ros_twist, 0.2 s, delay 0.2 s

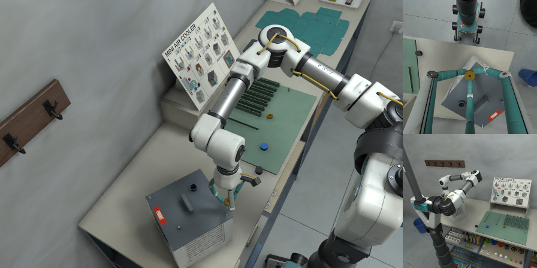R 370 67 259, 0 0 -100, 39 92 0, 21, tips 0 -16 200, 15 8 199, -15 10 199. Base. Camera 145 506 1217, 36 -52 -78, -87 -49 -7

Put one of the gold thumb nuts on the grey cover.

twist: {linear: {x: -0.004, y: 0.010, z: -0.048}, angular: {x: 0.02, y: 0.00, z: 0.03}}
gripper: {position: 0.006}
thumb: {thumb_x: 0.000, thumb_y: 0.000, thumb_z: 0.000}
index: {index_x: 0.000, index_y: 0.000, index_z: 0.000}
middle: {middle_x: 0.000, middle_y: 0.000, middle_z: 0.000}
cmd_vel: {linear: {x: 0.000, y: 0.000}, angular: {z: 0.00}}
